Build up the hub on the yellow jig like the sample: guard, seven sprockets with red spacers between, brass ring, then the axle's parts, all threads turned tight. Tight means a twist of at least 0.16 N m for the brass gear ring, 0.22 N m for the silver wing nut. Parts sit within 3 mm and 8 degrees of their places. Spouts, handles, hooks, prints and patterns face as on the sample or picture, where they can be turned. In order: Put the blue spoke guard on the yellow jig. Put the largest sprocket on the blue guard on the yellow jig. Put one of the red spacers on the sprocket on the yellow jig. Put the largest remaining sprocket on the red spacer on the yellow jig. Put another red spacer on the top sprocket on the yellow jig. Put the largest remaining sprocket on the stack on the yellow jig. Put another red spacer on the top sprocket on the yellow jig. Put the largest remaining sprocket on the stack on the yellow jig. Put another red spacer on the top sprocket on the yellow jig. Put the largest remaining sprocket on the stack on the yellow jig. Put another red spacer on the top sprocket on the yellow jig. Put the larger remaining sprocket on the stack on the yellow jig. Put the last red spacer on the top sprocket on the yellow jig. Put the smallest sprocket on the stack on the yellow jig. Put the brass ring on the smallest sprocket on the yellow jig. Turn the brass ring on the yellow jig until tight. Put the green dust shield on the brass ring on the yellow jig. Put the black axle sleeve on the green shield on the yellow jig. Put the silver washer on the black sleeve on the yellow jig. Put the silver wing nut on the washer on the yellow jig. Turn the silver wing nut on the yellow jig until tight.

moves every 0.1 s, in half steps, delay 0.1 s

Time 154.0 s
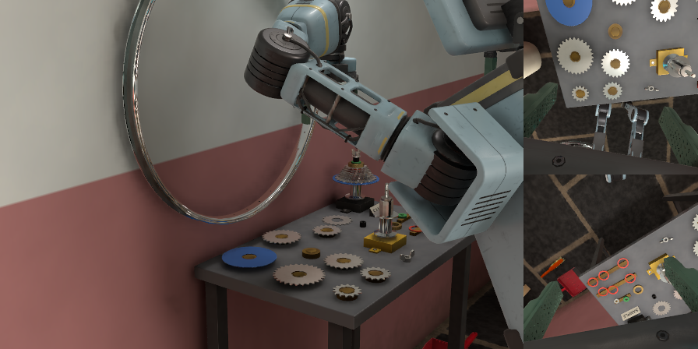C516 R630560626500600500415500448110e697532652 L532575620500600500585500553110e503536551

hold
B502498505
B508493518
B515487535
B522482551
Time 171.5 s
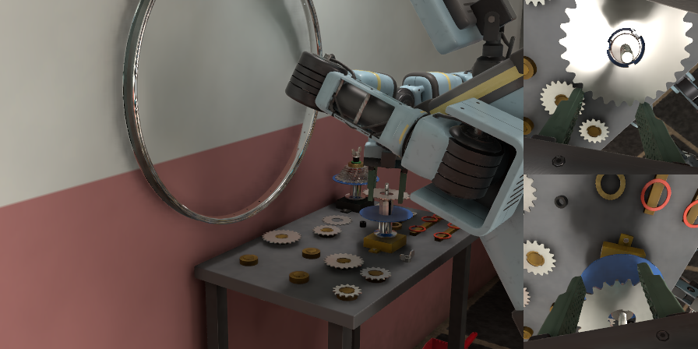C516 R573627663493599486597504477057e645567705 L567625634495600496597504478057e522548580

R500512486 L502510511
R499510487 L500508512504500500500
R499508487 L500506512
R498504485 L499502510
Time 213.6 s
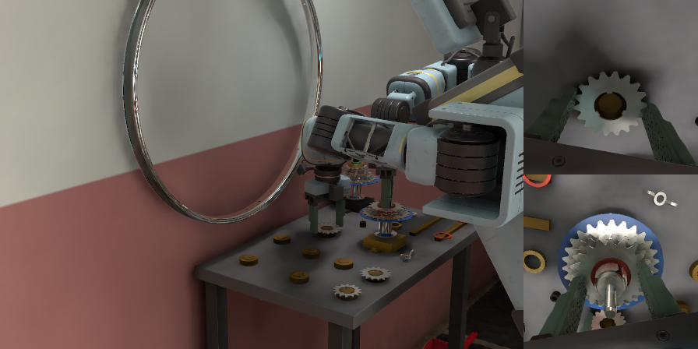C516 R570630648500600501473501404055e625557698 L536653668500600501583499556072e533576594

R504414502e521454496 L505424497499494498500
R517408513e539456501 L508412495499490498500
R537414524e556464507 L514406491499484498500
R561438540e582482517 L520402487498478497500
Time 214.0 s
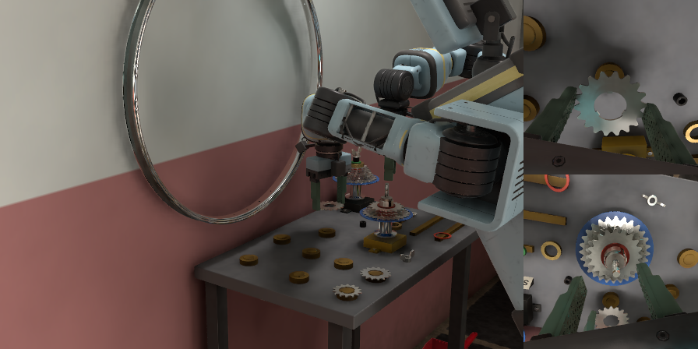C516 R574610651500600501473501404055e634547698 L538634667502600500578499562072e531563591

R579466549e599502522 L531404482497472495500
R589488557e613516521 L551416472497468495500
R588498560 L570434461496464493500e497436476
R590500559 L584462449496466493500
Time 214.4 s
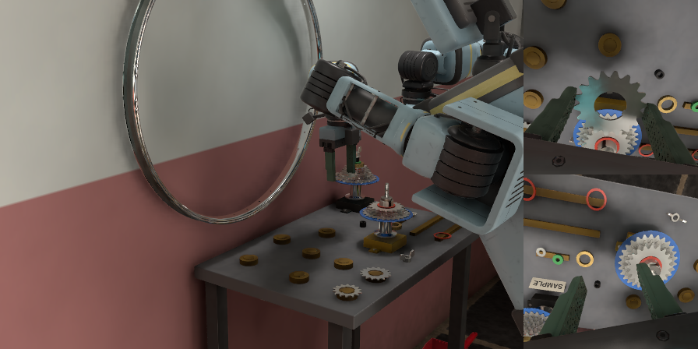C516 R590605661500600501473500404055e651548702 L546617662505600499564498576072e530553588

R590500559 L591484445497468495500
R590500559 L592502447498470494500
R590502559 L583514452498474494500e504476491
R587506559 L552536470498484497500e506494501
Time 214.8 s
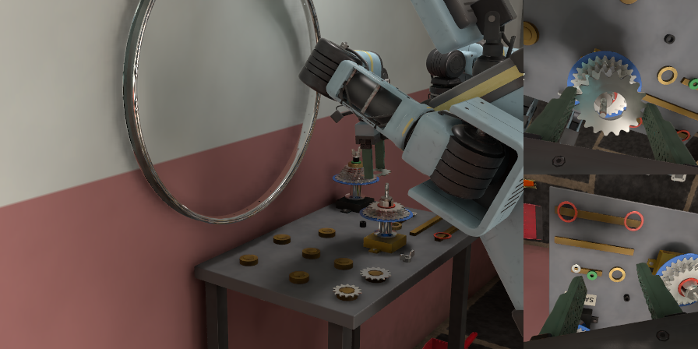C516 R612605675499600500473500404055e684560700 L567614650509600499543497590072e529541583

R586514557 L522554486499492498500e501516509
R573540551 L503556498e496524509
R556568540 L498544501
R533590522 L500522500
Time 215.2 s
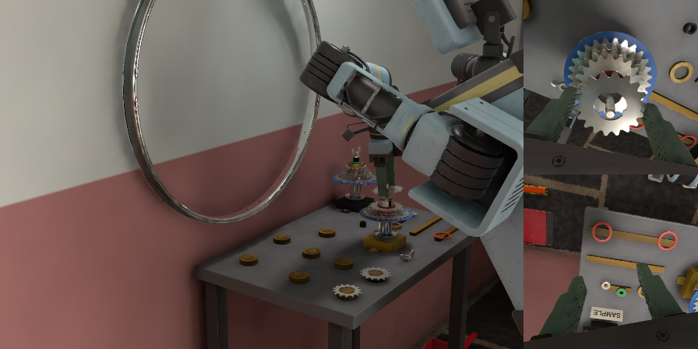C516 R626611684500600500473500404055e700570694 L570624648510600499540497592072e529544584

R514602508
R501604502
R498604501 L498500501
R498600501
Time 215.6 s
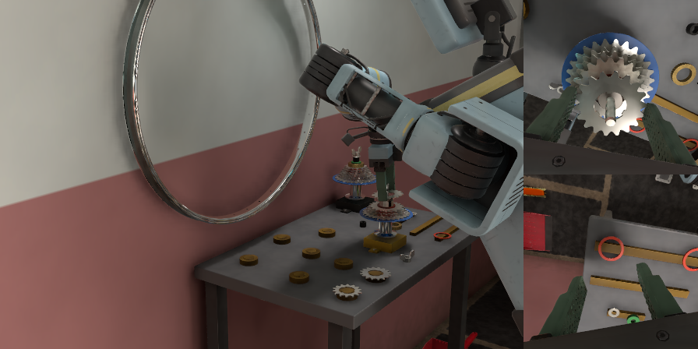C516 R629636686501600500473500404055e706575690 L570626648510600499540497592072e529545585

R500592500
R499570498
R499544498501500502500
R500522500
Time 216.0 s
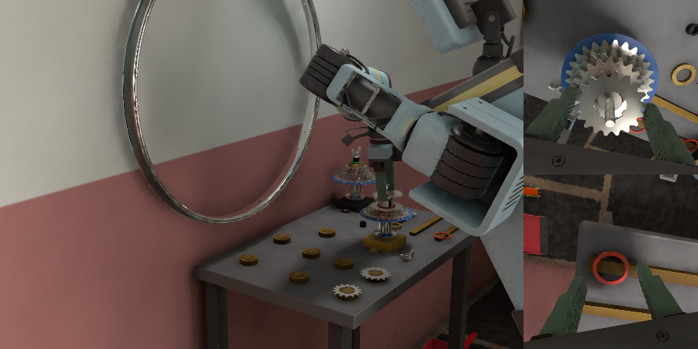C516 R629651686500600500473501404055e704576692 L570626648510600499540497592072e529545585

hold
hold
hold
hold
R500510500 L497502499
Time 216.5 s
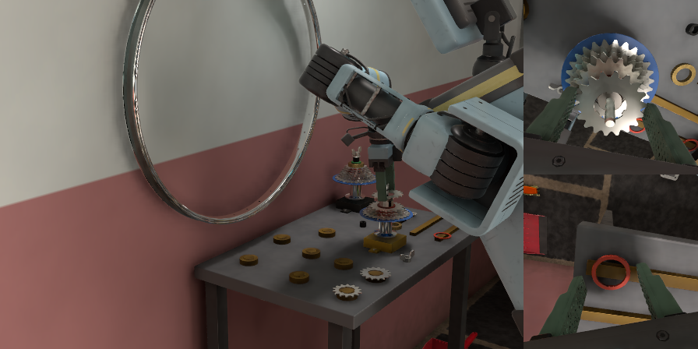C516 R629652686500600501473501404055e703576692 L570626648510600499540497592072e529545585

R500520500 L496506500
R500518500 L496510500
R500508500498500501474 L498512501
R500502500 L500510500
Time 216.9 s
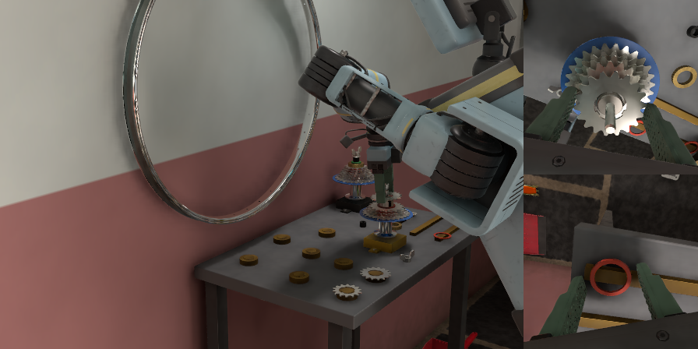C516 R629656686500600501473501404055e702577693 L569627648510600499540497592072e529546585

L500506500
L502504499
L504502500
L506502498
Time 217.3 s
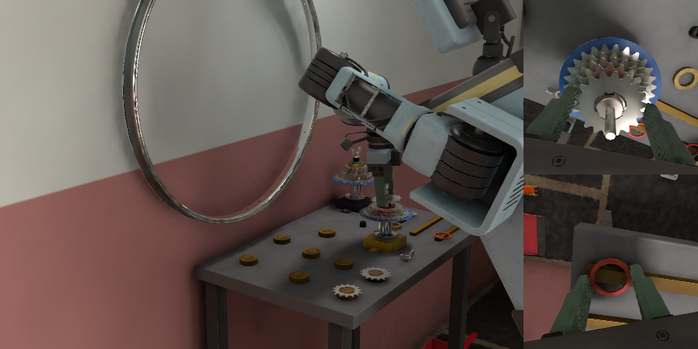C516 R629656686500600500473500404042e703577692 L570629648510600499540497592072e529547585

L504502500499500503500
L503504501500502507500
L500504500502502511500
L500504500503500508500
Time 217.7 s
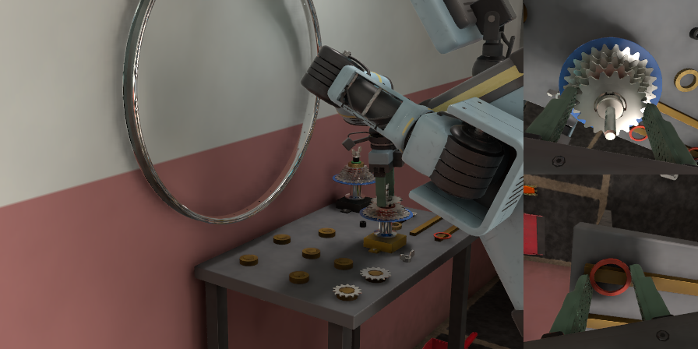C516 R629656686499600500473500404042e703577692 L570629648506600499540498591072e530546586

hold
hold
hold
Le496508500
Le486524500
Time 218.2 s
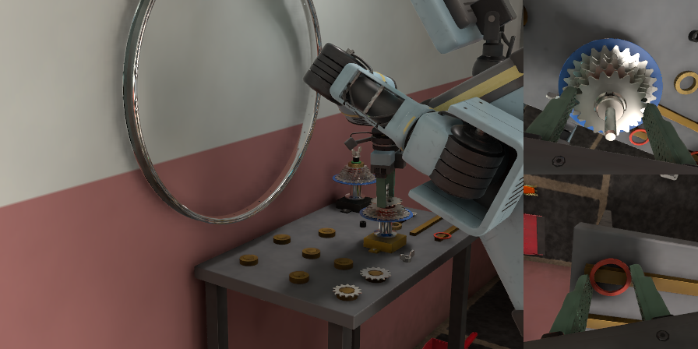C516 R629656686500600500473500404042e703577692 L570630648503600500540498592072e531545587

L503500501e478540500
Le478544500
R500500500 L503500501e477548498
R499484498 L503502501501500502500e486538500
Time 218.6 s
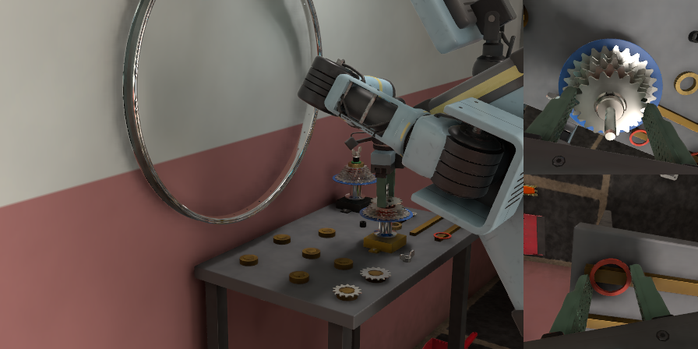C516 R629656686500600500473500404042e703577692 L570630648503600500540499592072e528552587

R495466496 L501506502500500504500e494526502
R477446486 L500508500500500504500e499514503
R457434473 L500510500501500502513e501504502
R439432460
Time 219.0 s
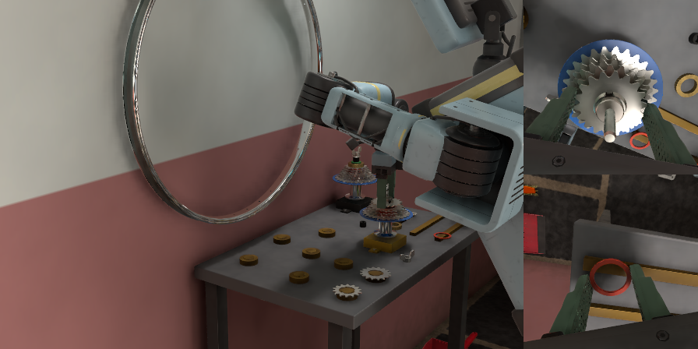C516 R626647684499600500473500404042e699575694 L569631648500600500540500592072e526558587

R430436452e410466545 L500500500500500500500
R423438449 L500484500
R423438449 L500464500
R426440450499502498500 L498440489500502500500
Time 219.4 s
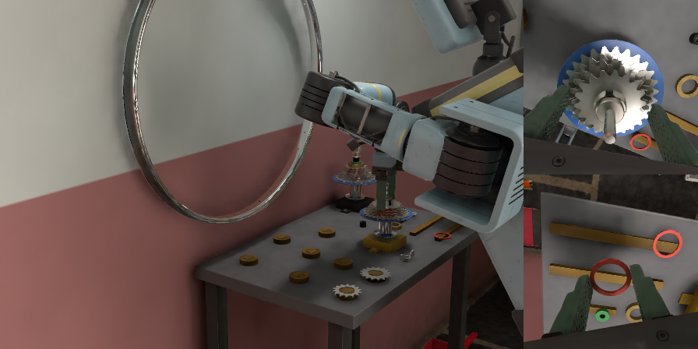C516 R610633674500600501473500404042e679567703 L570629648500600500540500592085e526556587

R424440451 L494422475500506500500
R422442448500500500500e392448505 L486428448500514500500
R419444447e392446495 L478448421500522500500
R416454447e392454486 L474474403498526501500
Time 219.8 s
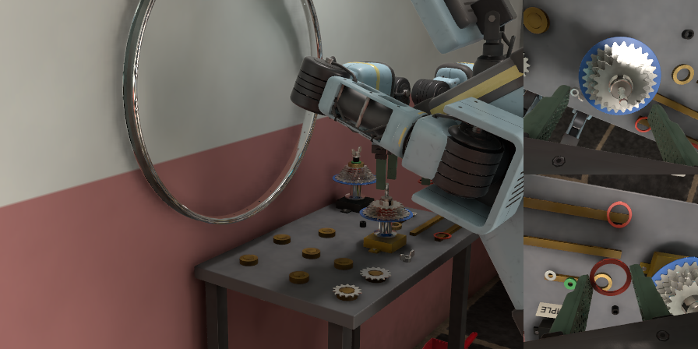C516 R596621665500600501472501404042e661559705 L568616643500600501545499589085e523549581

R414466446 L472490397497526499493
R414484443 L473500394497528499500
R418504445 L473502394499528498500e451500415
R445532466 L472512397499530498500e458502415
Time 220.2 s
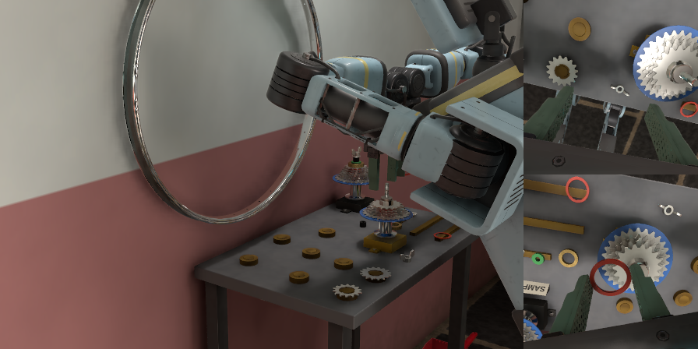C516 R577614653500600501472501404042e637552701 L562612621499600501561500579078e511546565

R477552486 L473526401498532501500
R496554498 L482556424498534501500
R502544499e494516502 L488584448497534499500
R501526502 L493600474499532498500
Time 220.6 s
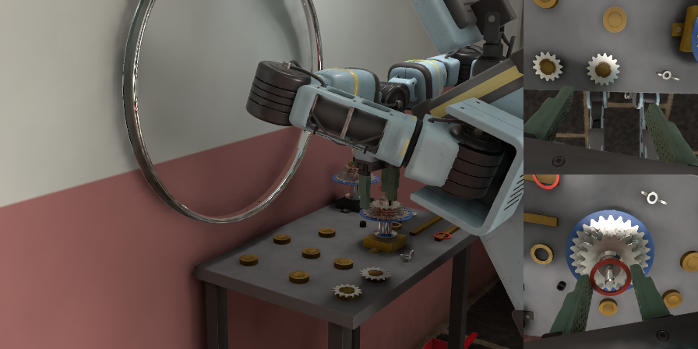C516 R570624648500600501472501404042e626556698 L557621600499600501580500560078e501553547

L497604492500530500500e490562514
Re500500500 L500602500500526500500e498556523
L501594502500524500500
L500574500500520500500
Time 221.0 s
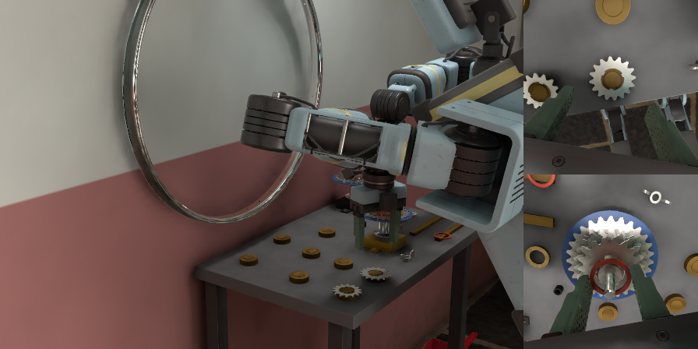C516 R570626648500600501472501404042e626556698 L556643598500600500591500541078e500566551

L500548500500512500500
L500524500500506500500
L500508500
hold
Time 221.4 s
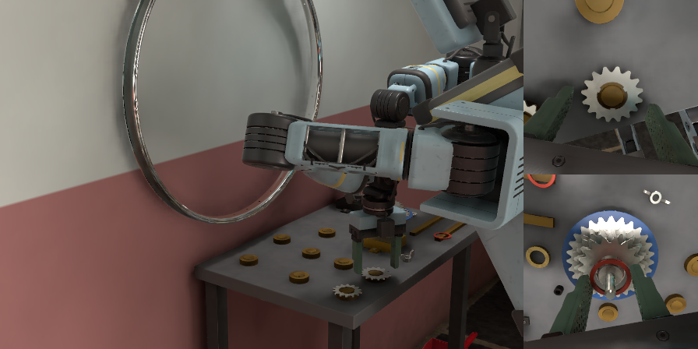C516 R570626648500600501472501404042e626556698 L556652598500600500594500533078e500571552

hold
R500506500 L499510506
R500512500499500503500 L498518508501498502500
R500516500 L499516506
R500516500 L501506502502500499474
